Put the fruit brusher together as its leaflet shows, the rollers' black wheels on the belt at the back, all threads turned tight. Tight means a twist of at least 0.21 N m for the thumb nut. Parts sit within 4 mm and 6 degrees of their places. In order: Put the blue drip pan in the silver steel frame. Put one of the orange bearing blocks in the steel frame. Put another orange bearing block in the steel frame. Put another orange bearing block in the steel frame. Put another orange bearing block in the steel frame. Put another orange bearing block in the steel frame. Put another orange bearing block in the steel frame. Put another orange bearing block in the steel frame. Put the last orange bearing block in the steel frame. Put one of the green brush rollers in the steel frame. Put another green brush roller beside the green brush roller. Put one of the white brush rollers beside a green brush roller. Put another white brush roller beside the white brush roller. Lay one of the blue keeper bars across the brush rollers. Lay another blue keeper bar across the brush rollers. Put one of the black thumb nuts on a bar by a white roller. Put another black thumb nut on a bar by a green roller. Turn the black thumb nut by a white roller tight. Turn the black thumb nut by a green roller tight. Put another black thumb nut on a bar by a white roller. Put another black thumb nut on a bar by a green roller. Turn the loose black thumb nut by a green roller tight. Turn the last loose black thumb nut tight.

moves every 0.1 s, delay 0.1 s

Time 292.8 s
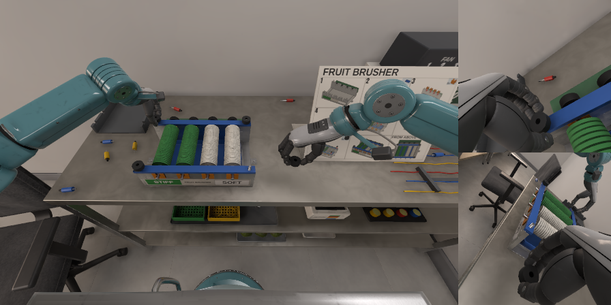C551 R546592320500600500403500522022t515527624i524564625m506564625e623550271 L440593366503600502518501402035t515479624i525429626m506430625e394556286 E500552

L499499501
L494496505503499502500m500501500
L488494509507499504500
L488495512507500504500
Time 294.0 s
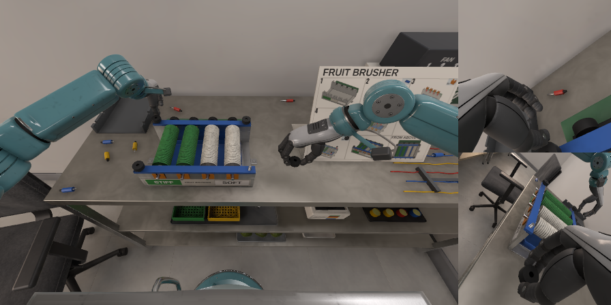C551 R546592320500600500403500522022t515527624i524564625m506564625e624550270 L440591376498599512518512402029t513471623i524428626m506428625e399555290 E500552

L501500483t500505501
L493500485t497504500
Rt502512498m500493498 L488501489t496504500
L483500496t495503500
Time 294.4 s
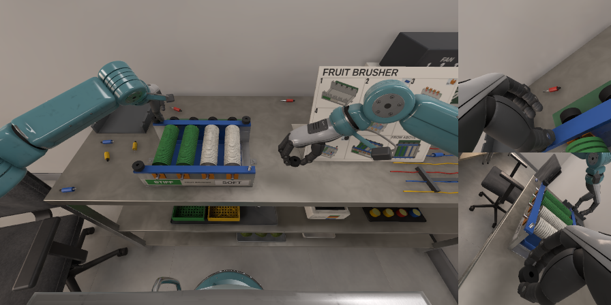C551 R546592320500600500402500522022t515527624i524564625m506564625e623550271 L443591370498599512519512402033t519476625i524428626m506428625e396557288 E500552

L482501502t495501500
L484501510t494498499
L489501516
L498500518t497494499
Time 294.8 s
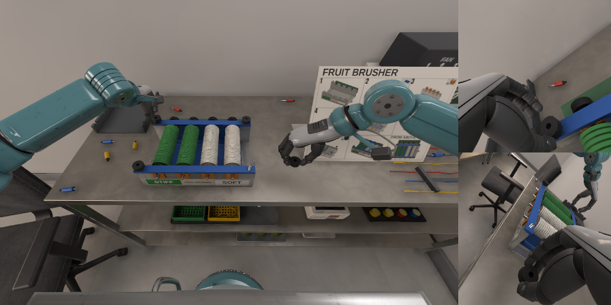C551 R546592320500600500403500522022t516527624i524564625m507564625e623550271 L437591368498599512519512402041t516484625i524428626m506428625e393556285 E500552

L506499517t500493499
L514499513t503492500
L519499507t507493500e512498510
L520500498t510496501
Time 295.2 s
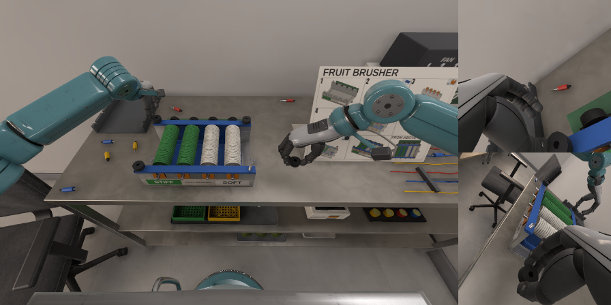C551 R546592320500600500403500522022t516527624i524564625m507564625e624550271 L437591375498599511519512402035t506478623i524428626m506428625e397556289 E500552

L518502490t510502501
L510502485t507506502
L502501483t504509502
L494500485t500507501
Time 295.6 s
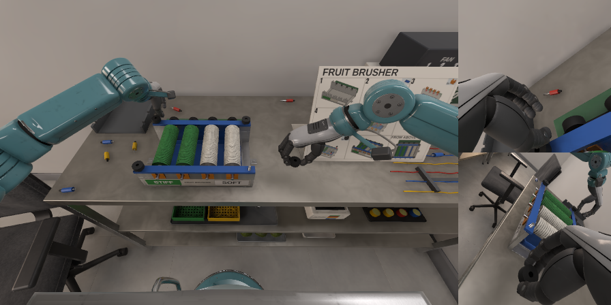C551 R546592320500600500403500522022t516527624i524564625m507564625e623550270 L443591372498599512519512402030t518473624i524428626m506428625e398556290 E500552

L488501488t498507501
L483500496t496505500
L482500503t495502500
L486500510t495499499
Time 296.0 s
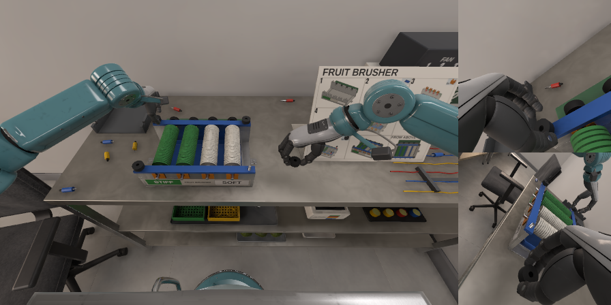C551 R546592320500600500403500522022t516527624i524564625m507564625e623550271 L439591368498599512519512403039t519482625i524428626m506428625e393556286 E500552

L491501515t496496499
L499500518t497493499
L507500517t500491499
L514499513t503490499
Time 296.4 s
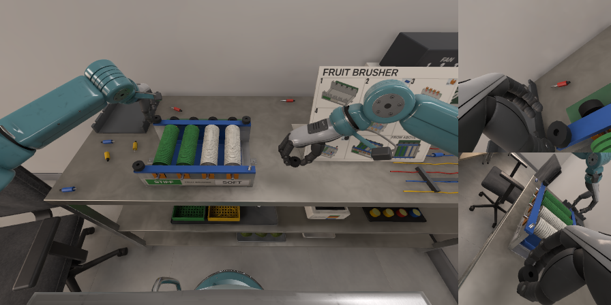C551 R546592320500600500403500522022t516527624i524564625m507564625e623550271 L435592372498599511519511402043t512486624i524428626m506428625e394556287 E500552

L519499507t507491500
L522500498t510495501
L519501491t509501501
L511502485t507506502e497500498
